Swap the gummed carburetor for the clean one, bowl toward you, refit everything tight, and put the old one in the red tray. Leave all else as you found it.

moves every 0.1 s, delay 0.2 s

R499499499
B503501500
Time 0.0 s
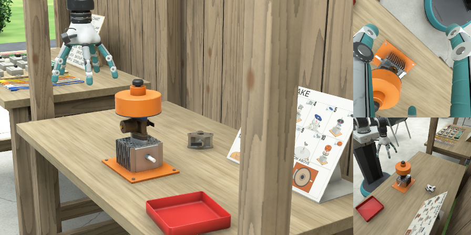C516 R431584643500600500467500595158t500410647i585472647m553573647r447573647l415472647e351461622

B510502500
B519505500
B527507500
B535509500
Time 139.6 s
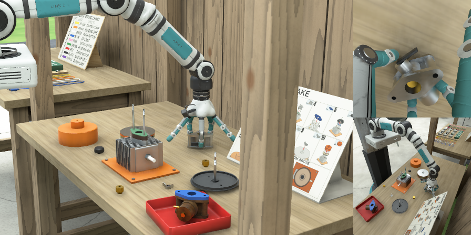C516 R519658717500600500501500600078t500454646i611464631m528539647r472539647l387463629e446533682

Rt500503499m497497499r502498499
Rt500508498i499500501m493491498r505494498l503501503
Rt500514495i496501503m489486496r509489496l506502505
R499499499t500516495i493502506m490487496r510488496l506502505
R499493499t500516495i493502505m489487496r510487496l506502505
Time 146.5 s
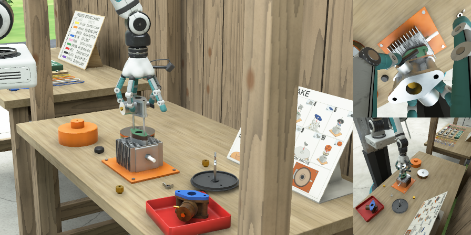C516 R469614669500600499415500447071t500460646i595469643m526537647r474536646l405469643e411468655

R499504499
R499503499
R499503499
R500504499
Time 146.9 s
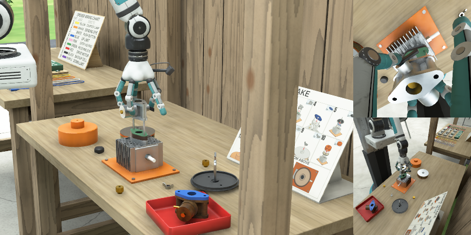C516 R468616669500600499415500447071t500460646i595469643m526537647r474536646l405469643e413469656

R500504499
R499504499r515489495
R499503499
R499503499
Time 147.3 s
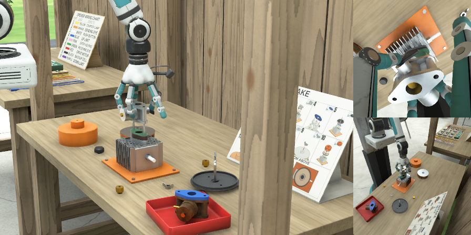C516 R469619669500600499415500447071t500460646i595469643m526537647r474536646l405469643e414470656

R500504499
R500504499
R499504499
R499504499
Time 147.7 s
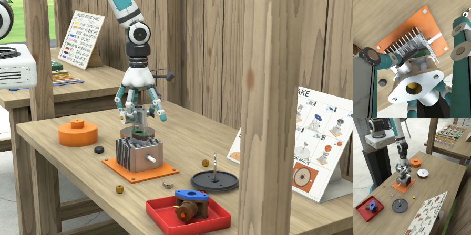C516 R469621669500600499415500447071t500460646i595469643m526537647r474536646l405469643e416471656

R499504499
R499503499
R499503499
R500504499
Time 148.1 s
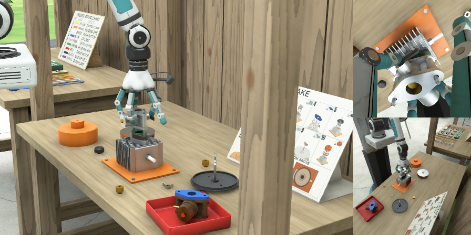C516 R468624669500600499415500447071t500460646i595469643m526537647r474536646l405469643e418473657

R500504499
R499504499
R499504499
R499504499
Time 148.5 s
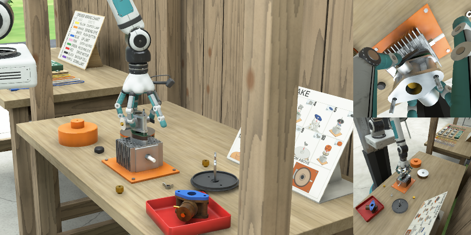C516 R469626669500600499415500447071t500460646i595469643m526537647r474536646l405469643e420474657

R499503499
R499503499
R499502499
R499501499
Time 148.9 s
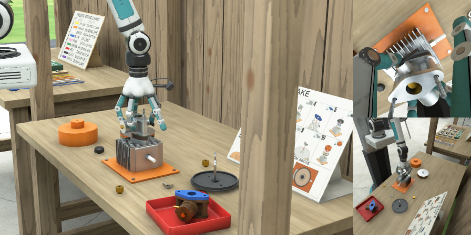C516 R468628669500600499415500447071t500460646i595469643m526537647r474536646l405469643e421476658

hold
hold
R499498499
hold
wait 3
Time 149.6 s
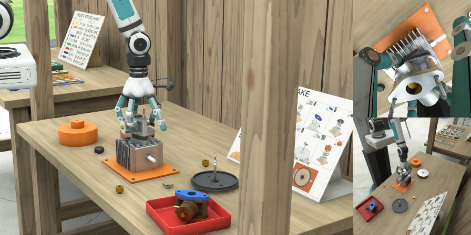C516 R469628669500600499415500447071t500460646i595469643m526537646r474536646l405469643e422476658

R500499499
R500500499t500507498m493494498r508495498l497499498
Rt500499500m500499500r501500500l499500500
R499499499m500501500r500501500
R499499499501501500500m500501500r500501500
Rt500499500m500501500r500501500
R499499499500501500500i501500499m500501500r500501500
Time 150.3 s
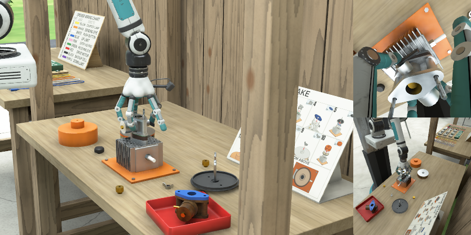C516 R469628669500600499415500447074t500458646i595469643m528538647r473537647l405469643e422476658

Rt500493500i504499497m502504500r497504500l496499497
R499498500t500490500i510497493m505508500r495508500l490497493
R499496499t500488501i512496492m507511500r493509500l487496491
R500494499t500491500i512496491m505507500r496506500l488496490
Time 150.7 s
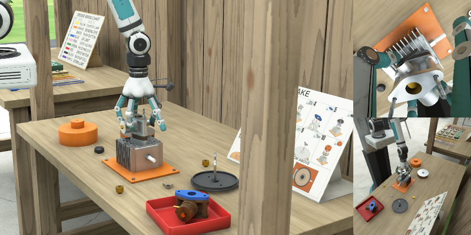C516 R468628669500600500414500448077t500456646i596469642m528539647r472539647l404469643e422476658

R500488499t500495500i508497493m502502500r498502500l492497493
R499480499i504499496m500499500l493498494
R499470499i504499497l493498494
R500460499l496499496
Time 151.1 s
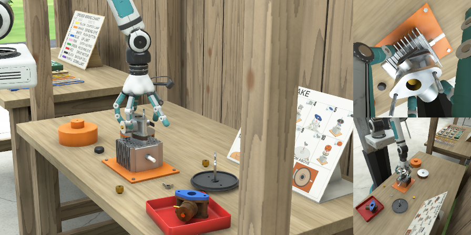C516 R469625669500600500414500448099t500444646i609464633m534548647r466546647l393465635e420474657

R504460490500498500500
R511468473500495500500l499499499
R519482457500492500500l497499497
R524497448500490500500
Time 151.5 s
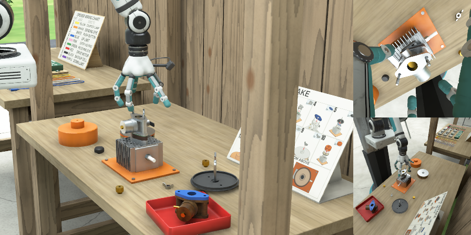C516 R470608666501600500416500446098t500443646i612464630m534547647r466546647l389464631e407465652

R525507444500489501500l498499498
R525511444499489500500
R524514444499489500500
R524515444499489500500
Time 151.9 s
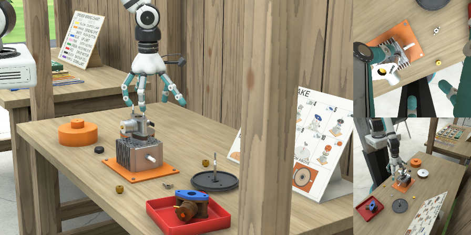C516 R480608643500600501425500434098t500443646i613464629m534547647r466546647l388464630e414469642

R524517445499489499500
R524518446500489499500
R524519447500489499500
R523521448499489499500
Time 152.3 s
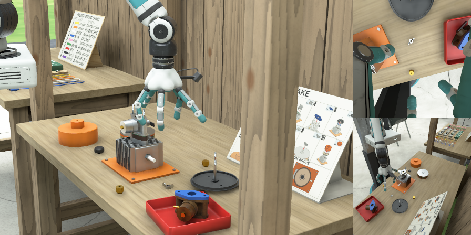C516 R491615618500600500437500422098t500443646i613464629m534547647r466546647l387463629e425479631

R522521451499490499500
R520521456499491499500
R516521462499492499500
R513520469499493499500
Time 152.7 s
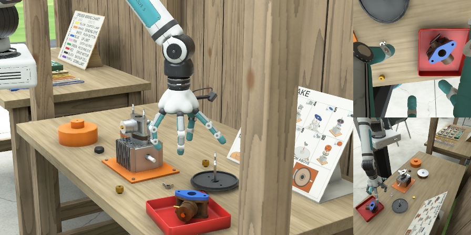C516 R501624596500600501451501413098t500443646i613464629m534547647r466546647l387463629e434492619

R510518476499494500500
R507518484499495500500
R504513491500497499500
R501505497
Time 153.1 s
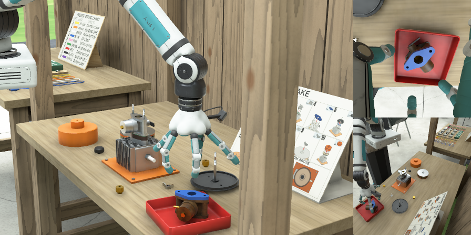C516 R506632583499600500459500409098t500443646i613464629m534547647r466546647l387463629e438501614

hold
hold
hold
R499499501
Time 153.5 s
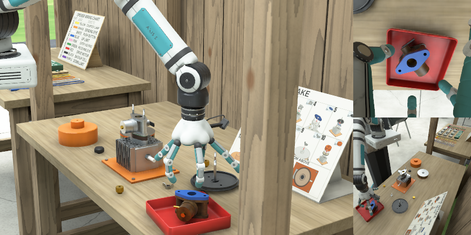C516 R508636581500600501462501408098t500443646i613464629m534547647r466546647l387463629e439504612

hold
R498499503
hold
hold
hold
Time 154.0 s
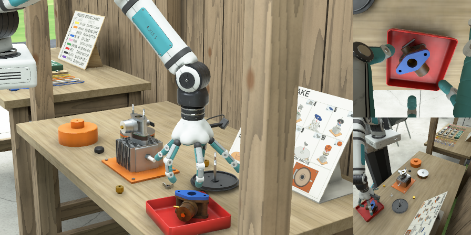C516 R508636581500600500462500408098t500443646i613464629m534547647r466546647l387463629e439504612

R499509499t500503500m498498500r502498500
R499519498499499500500t500507500m496495500r504495500
R498523499t500510500m494492500r506492500
R499522500t500511500m493491500r507491500
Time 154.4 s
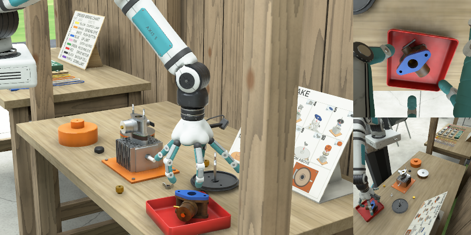C516 R508638581500600500462500408098t500444646i613464629m534547647r466546647l387463629e440505612

R499518500t500511500m493490500r507490500
R498513500t500511500m493490500r507490500
R499506500t500502500m499498500r501498500l501500500
Rt500507498i497501502m496494498r504494498l502501502
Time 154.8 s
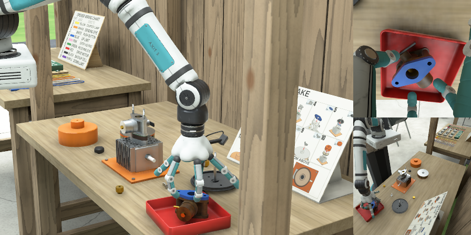C516 R507649581500600500462500407070t500458646i613464629m526536647r475535647l387463629e443513610

Rt500502500i500499500m499498500r501498500l500501500
Rt500502500i501500499m499498500r501498500l499500500
Rt500506498i498501502m496495498r504495498l503501503
Rt500501500i501500500m499498500r501499500l500499500
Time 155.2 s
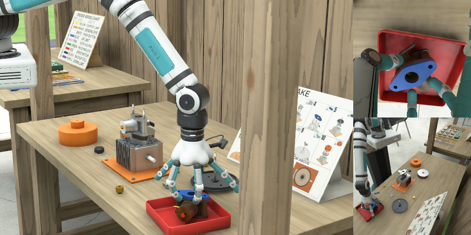C516 R507650581500600500462500407058t500464646i611464630m522531646r478530646l388464630e443514610

Rt500503501m497497501r502497501
Rm499498501r501499501l498499498
Rt500503501m498497501r502497501l499500499
Rt500505500m497496500r503496500
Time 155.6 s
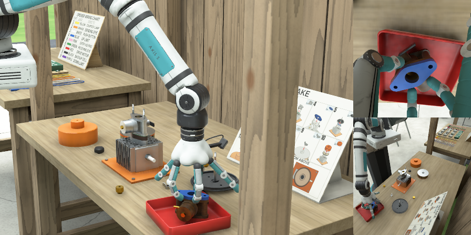C516 R507650581500600500462500407053t500466646i613463629m521528646r479528646l388463630e443514610

Rt500505500m497496500r503496500
Rt500505500m496495500r503496500
Rt500501500m496495500r501499500
Rt500503498i500500499m498498498r502497498l501500500
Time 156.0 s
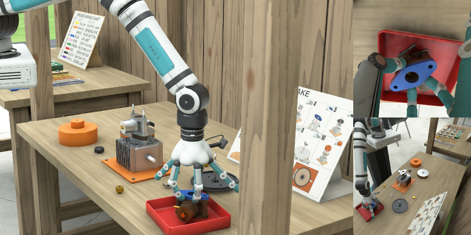C516 R507650581500600500462500407043t500471647i612464630m518524647r482524647l388463629e443514610

Rt500507497i498501502m497496497r504495497l504502504
R499497501t500507497i494502505m498497497r503496498l506502505
R499487501t500507497i494502505m498496498l506502505
R498476502i494502505r502495498l506502505
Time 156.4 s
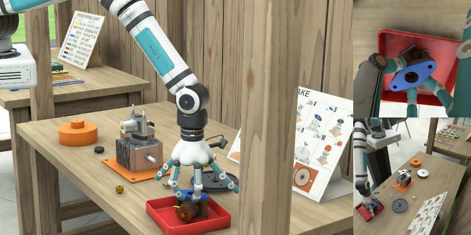C516 R507650581500600500462500407041t500471647i609465633m517523646r483524646l389464631e443514610

R496464507500503500500i496501503m497495498l506502505
R492457515501507500500l506502504
R486456528500509500500i498500501l506502504
R480458540500510500500m498495498l506502504
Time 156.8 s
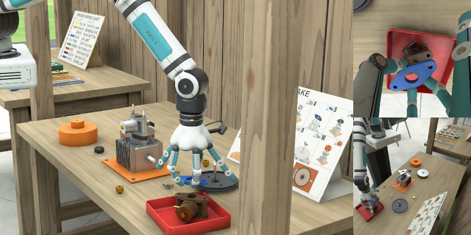C516 R507638583500600500459500409041t500472646i602467639m517523646r483524646l397466637e440506612

R477462549500511500500i498500501l507502504
R475467552501511501500i497501502l507502504
R474472553501511501500
R474476554500511501500i497501502l504501502
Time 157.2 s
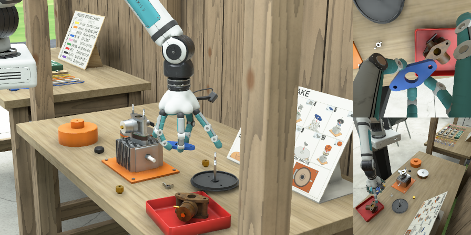C516 R498620602501600499445500416041t500472646i599467640m517523646r483523646l404469642e431487622

R474479556500511501500
R473481557501511500500
R473483557501511500500l502501501
R473485557501510501500
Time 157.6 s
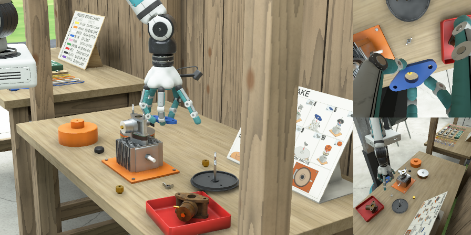C516 R486609629501600499430500428041t500472646i596468642m517523646r483523646l409470644e417471638

R474489555501510501500
R475492552501510501500
R477496546501509501500
R481501539501507500500
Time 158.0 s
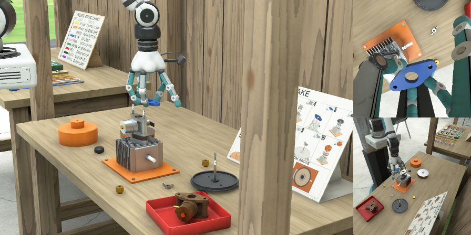C516 R475604654500600499420500440041t500472646i596468642m517523646r483523646l410471645e407465648

R486507530501506500500
R490512520501504500500
R494515510501502500500
R498513502
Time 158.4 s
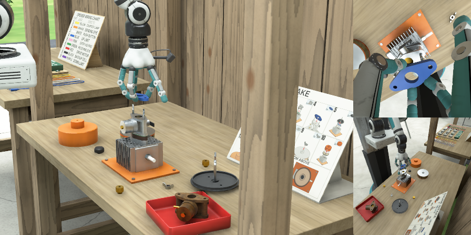C516 R468607668500600499415500448041t500472646i596468642m517523646r483523646l410471645e406465654

R499507499
R500502499500500500500
R499500499
R499499499
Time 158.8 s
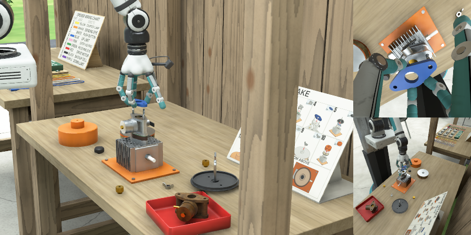C516 R468611669500600500414500448041t500472646i596468642m517523646r483523646l410471645e409467655

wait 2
R499499498
R500499497
hold
Rr501494498
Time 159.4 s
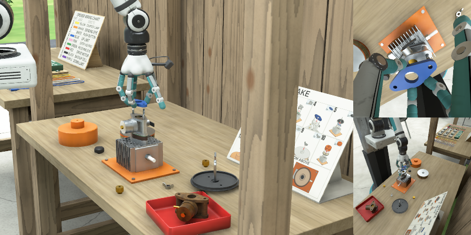C516 R468611669500600500414500448041t500472646i596468642m517523646r483523646l410471645e409467654

hold
hold
R499500499
hold
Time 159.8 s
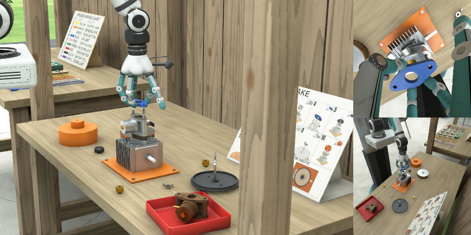C516 R468611668500600500414500448041t500471646i596468642m517523646r482523646l410471645e409467654

R499501499500499500500
R499503499
R499504499
R499504499
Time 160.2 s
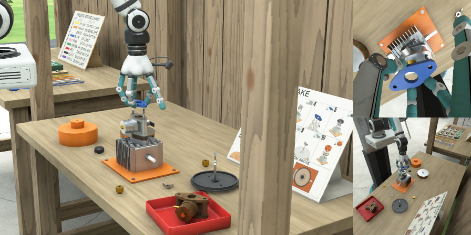C516 R468612668500600500415500448041t500471646i596468642m517523646r482523646l410471645e409467655

R499504499
R500504499t500507497m499496499r502495498
R500504499
R499504499
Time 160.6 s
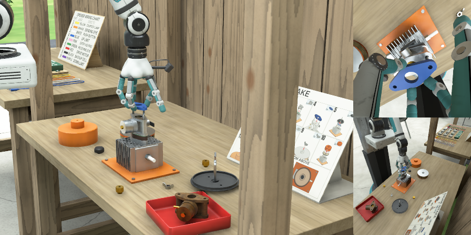C516 R468614668500600499415500448041t500471646i596468642m517523646r482523646l410471645e411468655

R499504499
R499504499
R500504499
R500505499
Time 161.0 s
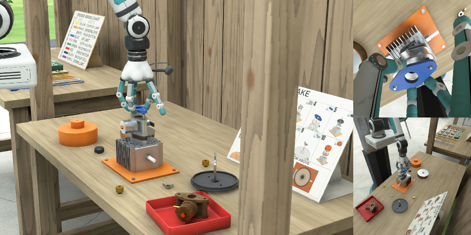C516 R468616668500600499415500448041t500472646i596468642m517523646r482523646l410471645e413469655

R499505499
R499504499
R499504499
R499504499
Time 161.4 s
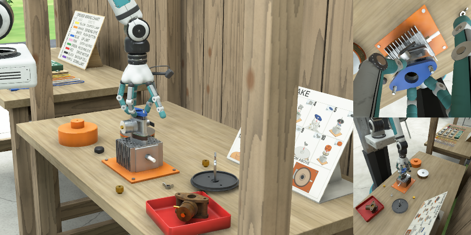C516 R468618668500600499415500448041t500472646i596468642m517523646r482523646l410471645e414470656

R499504499
R500504499
R500503499
hold
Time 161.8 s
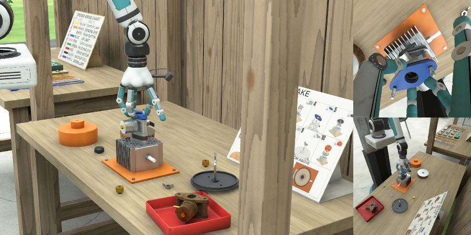C516 R468621668500600499415500448041t500472646i596468642m517523646r482523646l410471645e416471656

R499499499
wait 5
Rt500504499m499497499r501497499
R499500499500501500500t500501500m500499500r500499500
Rt500499500m500501500r500501500
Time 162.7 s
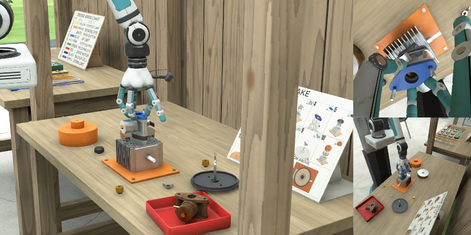C516 R468621668500600500415500448041t500472646i596468642m517523646r482523646l410471645e416471656

R500499499500501500500m501501500r499501500
R500498499t500499500m501501500r499501500
R499497499500501500500m501501500r499501500
R499495499t500496500m503504500r497503500
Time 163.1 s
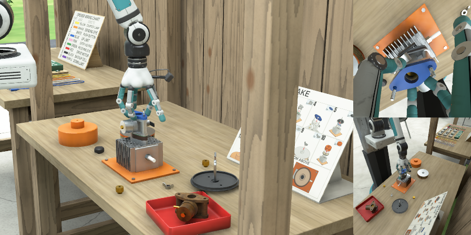C516 R468621668500600499414500449045t500470646i596468642m518525647r482525646l410471645e416471656

R499492499t500495500i508498494m503504500r497504500l489496494
R499485499i512496491r498503500l485495491
R500477499i513496490r499502500l482494488
R504469497501497500500t500499500i510497492
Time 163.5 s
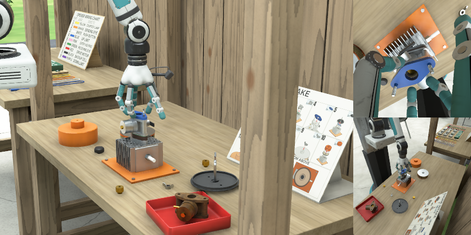C516 R468618668500600499414500449052t500466647i599468640m520528647r479528646l405469643e414470656

R511466493500493500500t500499500i506498495l491497493
R527477483500487500500l495498495
R543493474500482500500i502499498l497499497
R551506470500480501500l497499497
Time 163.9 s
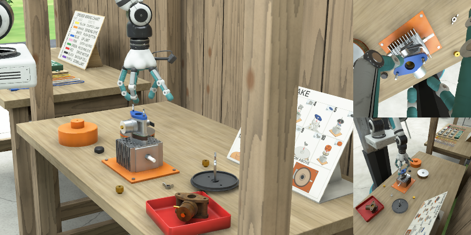C516 R474605665501600500420500440055t500464647i612464630m521529647r479529646l389464631e407466652

R552511469500480500500
R549516470500479499500
R547519471500479499500
R546522472500479499500
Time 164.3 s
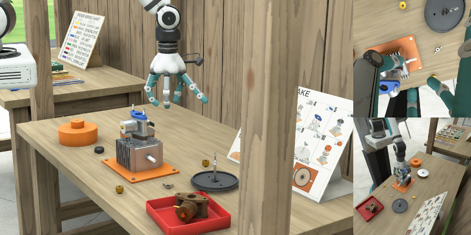C516 R497609651500600500443500418055t500464647i612463630m521529647r479529646l388464630e423476647

R545524473500480499500
R539526476499482499500
R533527480499483499500
R526526485500485499500
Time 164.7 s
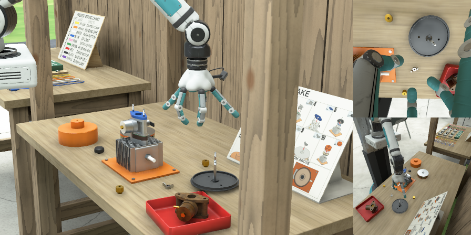C516 R514619641499600500467500406055t500464647i612463630m521529647r479529646l388463630e435488643

R519525489500488499500
R511523493500490499500
R505520496500492499500
R502511499
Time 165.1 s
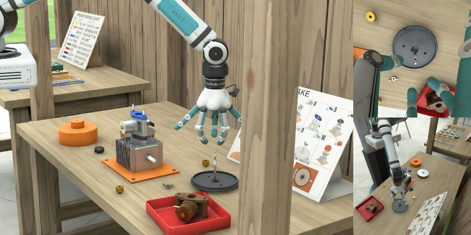C516 R526632634499600500490500401055t500464647i611463630m521529647r479529646l388463630e446505639

R500503500500499499500
hold
hold
hold
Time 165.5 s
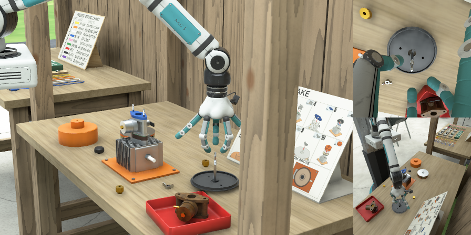C516 R526635634500600500494500400055t500464647i611463630m521529647r479529646l388463630e448508639

hold
R499499501
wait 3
R498511500t500504500m498497500r502498500l499500499
R498523500t500507500m496494500r504495500
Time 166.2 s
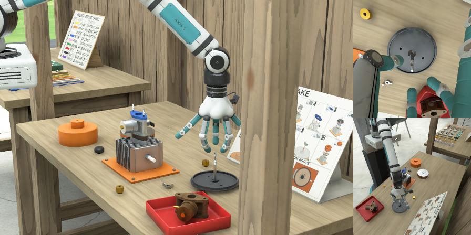C516 R526635634500600500494500400055t500464647i611463630m521529647r479529646l388463630e447507639

R499529499t500510500m494492500r506492500
R500528499t500511500m493491500r507491500
R498524500t500510500m494491500r507490500
R499517500t500504499i501500499m498497499r502497499l499500499
